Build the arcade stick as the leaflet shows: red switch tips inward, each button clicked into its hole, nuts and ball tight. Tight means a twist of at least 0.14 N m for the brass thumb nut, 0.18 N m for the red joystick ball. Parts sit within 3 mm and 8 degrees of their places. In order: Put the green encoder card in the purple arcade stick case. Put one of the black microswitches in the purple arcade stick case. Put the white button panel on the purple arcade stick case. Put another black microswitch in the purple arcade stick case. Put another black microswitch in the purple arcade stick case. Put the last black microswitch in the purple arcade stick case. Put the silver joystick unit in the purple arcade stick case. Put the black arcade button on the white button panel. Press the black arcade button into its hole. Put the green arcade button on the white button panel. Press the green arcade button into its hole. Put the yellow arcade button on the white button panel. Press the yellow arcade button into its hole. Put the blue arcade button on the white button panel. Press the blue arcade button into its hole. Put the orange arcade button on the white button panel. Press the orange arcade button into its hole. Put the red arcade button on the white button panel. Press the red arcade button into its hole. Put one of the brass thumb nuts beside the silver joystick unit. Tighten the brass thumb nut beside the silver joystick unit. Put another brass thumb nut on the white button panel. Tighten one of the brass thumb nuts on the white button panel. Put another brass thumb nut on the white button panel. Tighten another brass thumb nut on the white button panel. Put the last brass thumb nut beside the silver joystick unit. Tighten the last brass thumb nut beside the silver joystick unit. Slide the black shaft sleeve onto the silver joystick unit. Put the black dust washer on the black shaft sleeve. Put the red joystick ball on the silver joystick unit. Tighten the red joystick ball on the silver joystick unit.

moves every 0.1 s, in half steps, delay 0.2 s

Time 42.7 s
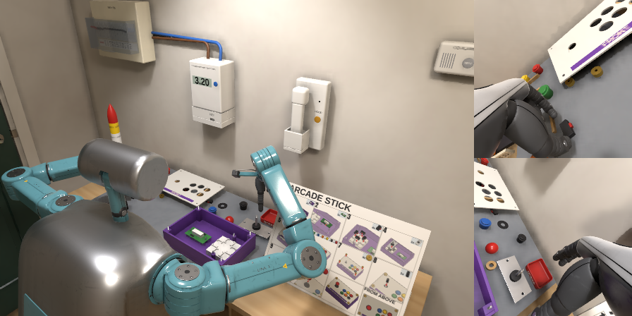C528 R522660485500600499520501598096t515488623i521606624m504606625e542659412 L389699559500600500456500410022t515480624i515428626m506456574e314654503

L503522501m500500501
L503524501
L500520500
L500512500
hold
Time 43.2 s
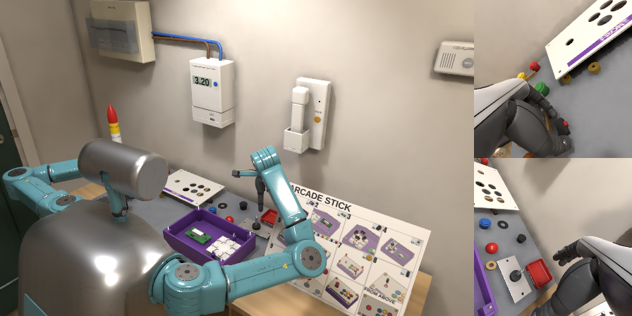C528 R522660485500600499520501598096t515488623i521606624m504606625e542659412 L390704559500600500457500410022t515479624i515427625m506456575e314654503

hold
Lt500498500i500503500
Lt500496500i500505500
Lt500496500i500505500
Lt500496500i500506500
Lt500496500i500506500
Li500506500
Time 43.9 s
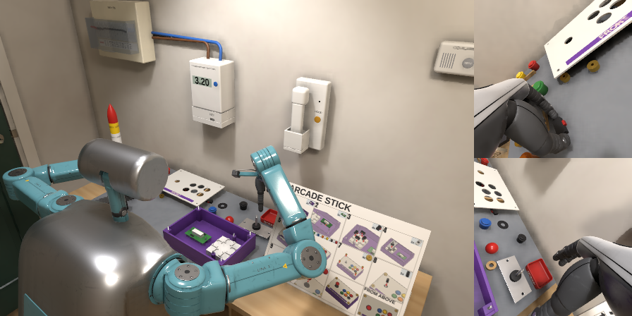C528 R522660485500600499520501598096t515488623i521606624m504606625e542659412 L390704560500600500457500410016t516475624i515432626m506456575e314654503

Lt499500500i500503499
Lt500496499i501507498m500500499
Lt500491498i501511497m500500497
Lt501488497i502512497
Lm500500497
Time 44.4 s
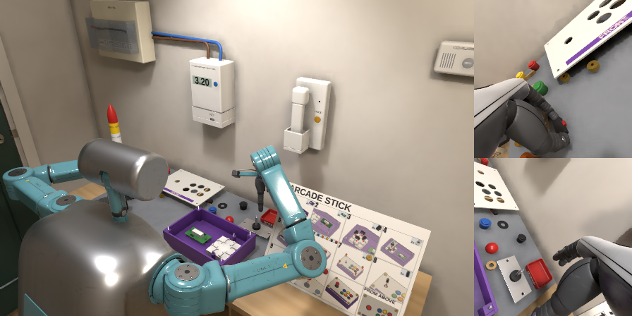C528 R522660485500600499520501598096t515488623i521606624m504606625e542659412 L390704559500600500457500410013t515474624i515435625m506456572e314654503

Lt501487497m500500497
Li501512497m500500497
Lt501488497m500500497
hold
L500496500m500500497
L503476498
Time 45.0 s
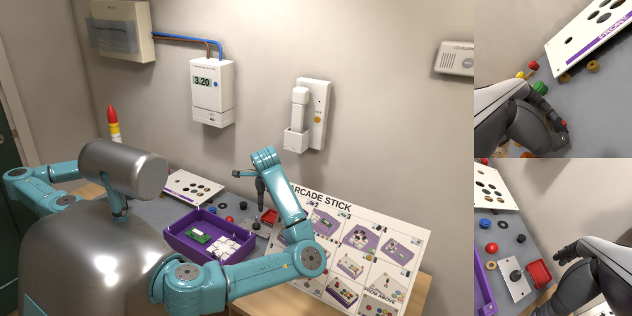C528 R522660485500600499520501598096t515488623i521606624m504606625e542659412 L390704559500600500457500410012t515473624i515435626m507456568e314654503

L513456494m500500497
L542452481
L573462465500504500500m500499497
L590472455500506500500
L595476452500506500500e563486562
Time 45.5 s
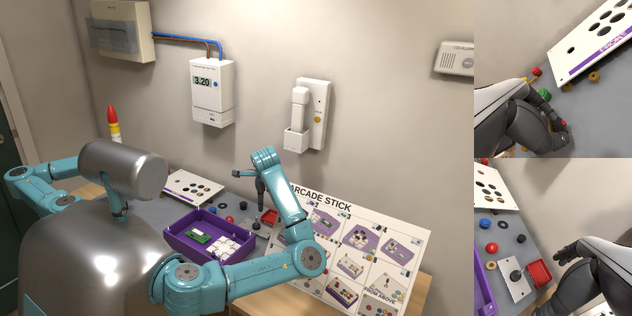C528 R522660485500600499520501598096t515488623i521606624m504606625e542659412 L398695555500600500456500410013t515473624i515435626m507456564e319653508

L595480448500506500500
L592482444500506500500
L590486441500506500500
L589486439500506500500
L587486436500506500500
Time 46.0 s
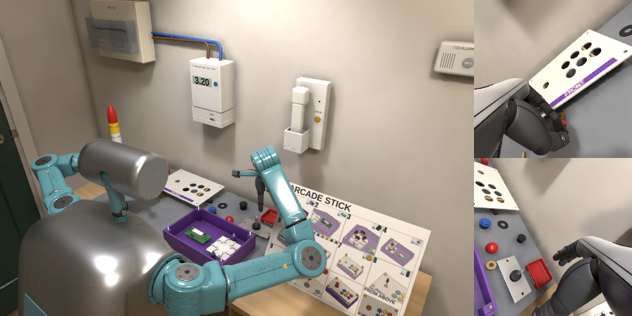C528 R522660485500600499520501598096t515488623i521606624m504606625e542659412 L421690543500600500451500413013t515473624i515435626m507455563e338649524

L585486432499506498500e601474532
L583486429499506498500
L579486426500506500500
L578486425500506500500
L577488423500506500500
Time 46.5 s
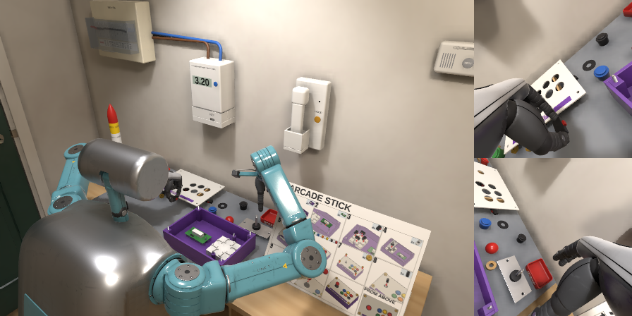C528 R522660485500600499520501598096t515488623i521606624m504606625e542659412 L444686525500600500447500415013t515473624i515435626m507455563e366644532

L572494419499506498500e609476488
L570500415499506498500
L568506415500506500500
L565514414500506500500
L562518413499506498500
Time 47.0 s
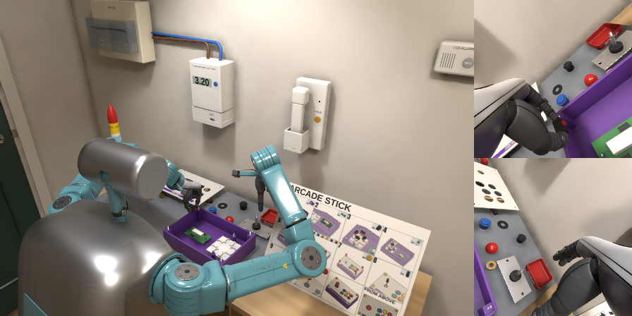C528 R522660485500600499520501598096t515488623i521606624m504606625e542659412 L464685503500600500442500418013t515473624i515435626m507455563e396639529

L558518411499506498500e596494449
L553518417500506500500e582474443
L546518425e568478447
L530524449499504498500e545500466
L516528472e526512482
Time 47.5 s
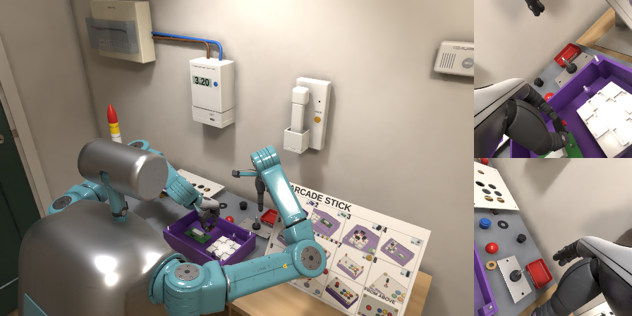C528 R522660485500600499520501598096t515488623i521606624m504606625e542659412 L481690479499600500438500421013t515473624i515435626m507455563e420636516

L507518489
hold
L500502500
hold
hold
